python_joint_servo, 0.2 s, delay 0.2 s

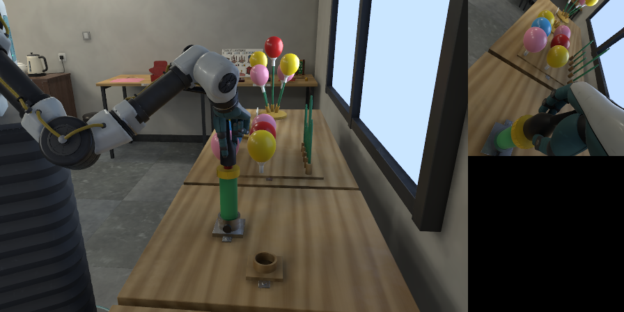R joints 29 32 95 60 -94 -40, 514 -324 231, 2 0 -100, 63 78 1, 31, tips 15 25 124, 24 70 125, 6 71 125, -10 42 56, -22 42 51. Torso joints 427. Base. Camera 177 -1102 524, 39 85 -35, 91 -42 -2
arm.servo_j([0.503, 0.552, 1.651, 1.039, -1.648, -0.692])
arm.gripper.move(0.031)
arm.move_thumb(0.015, 0.025, 0.124)
arm.move_index(0.024, 0.070, 0.125)
arm.move_middle(0.006, 0.071, 0.125)
arm.move_ring(-0.010, 0.042, 0.056)
arm.move_little(-0.022, 0.042, 0.051)
torso.move(0.427)
base.move(0.000, 0.000, 0.000)

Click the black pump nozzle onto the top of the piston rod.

arm.servo_j([0.497, 0.549, 1.629, 1.038, -1.646, -0.703])
arm.gripper.move(0.016)
arm.move_thumb(0.017, 0.046, 0.118)
arm.move_index(0.022, 0.059, 0.123)
arm.move_middle(0.006, 0.060, 0.122)
arm.move_ring(-0.011, 0.043, 0.055)
torso.move(0.426)
